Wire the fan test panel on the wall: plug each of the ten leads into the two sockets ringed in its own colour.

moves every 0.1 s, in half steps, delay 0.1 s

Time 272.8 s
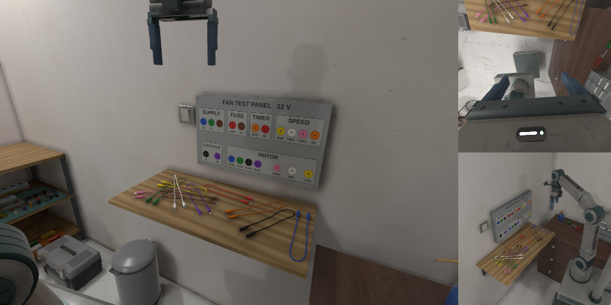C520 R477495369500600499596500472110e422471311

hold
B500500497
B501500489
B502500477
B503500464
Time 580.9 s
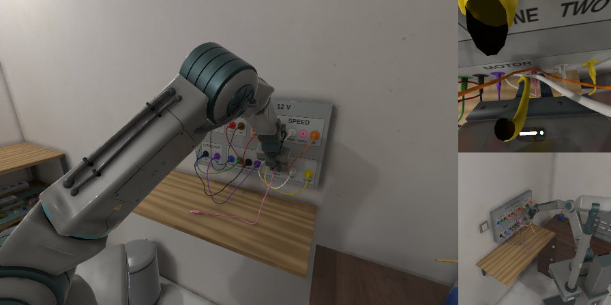C520 R548585439528580553589500454026e497504336

hold
R499498497
R495494492e502494488
R489490479
R475482449
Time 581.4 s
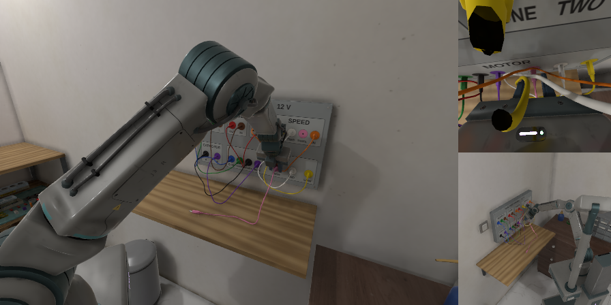C520 R548585438528580553589500454026e497503335

R461478418
R451478395
R446488385
R442498385497496501500
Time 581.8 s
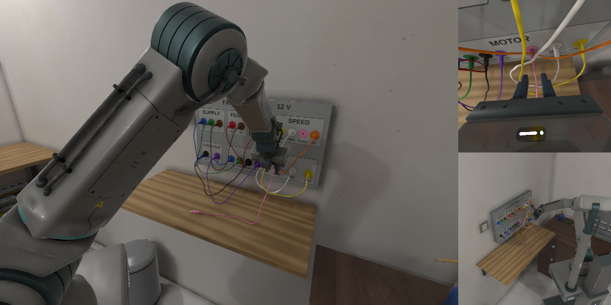C520 R541581424528580553588500453026e490493323

R434506388494488500500
R418518408484466498500
R402532436475444497500
R394544476473426498500
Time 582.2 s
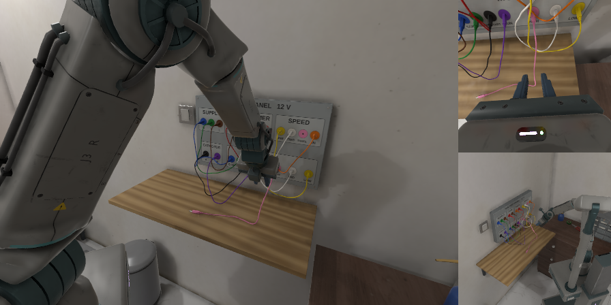C520 R526582401523582552593497463026e481484306

R389552504473416498500
R387556520478410500500e590570505
R387556525482410502500e595582522
R391554522489410506500e592594534
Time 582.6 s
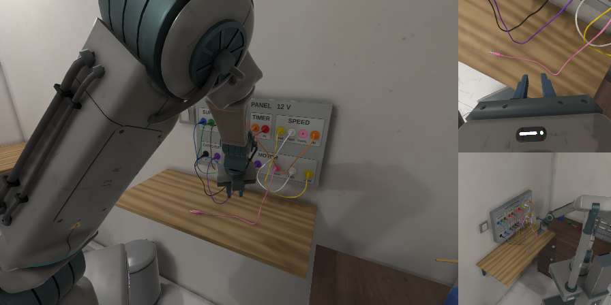C520 R504592400498591541598494520026e493493302

R391554522495410509500e585600546
R393552521499410513500
R398550518505412515500
R418546522509422516500
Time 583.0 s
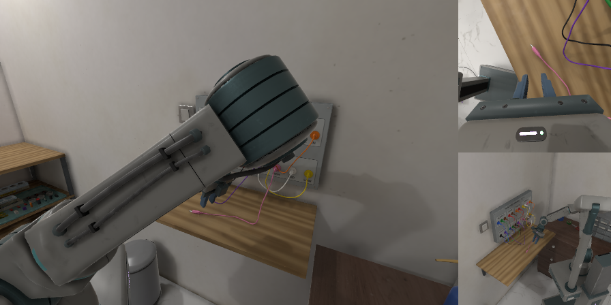C520 R481603405470592525566501575026e511513311

R443540529511436515500
R480530546506460511500
R506522556504482506500
R516514547
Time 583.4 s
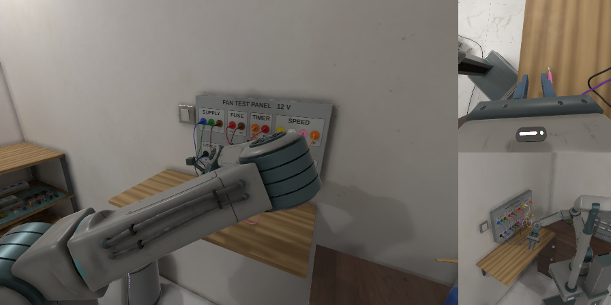C520 R469612411452587512525501597026e519534323

R513508528
R508502512
hold
hold
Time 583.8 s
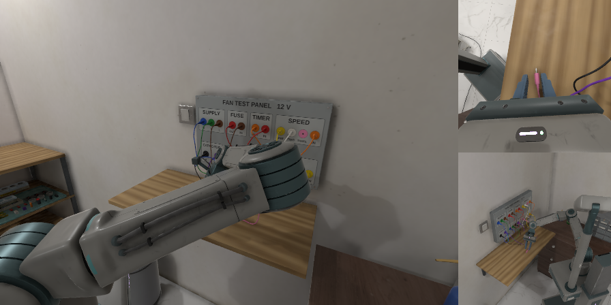C520 R472614418451586512523500597026e519538329

hold
hold
R502502501500498500500
R503508503
R505518504498498499500
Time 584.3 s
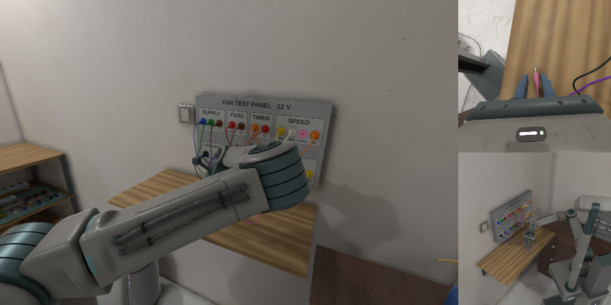C520 R472614418451586511522500597026e519538329

R503526503499498497500
R503530503
R502530501e505522504
R500522500
